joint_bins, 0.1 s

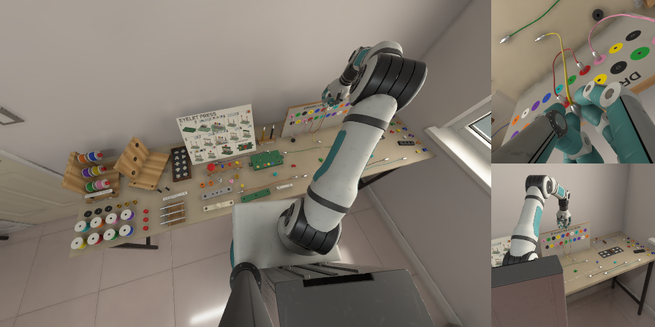R joints 30 40 75 6 58 -40, 659 -311 312, 16 2 -99, 98 13 16, 24, tips 0 28 100, 15 -5 146, 11 12 146, -10 12 146, -16 -5 146. Torso joints 789. Base. Camera 8 179 917, 48 -4 -88, -8 -100 0

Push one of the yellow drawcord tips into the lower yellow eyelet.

123 129 128 125 129 131 15 128 128 128 128 128 128 128 128 128 128 128 128 128 128 128 128 128 128 128
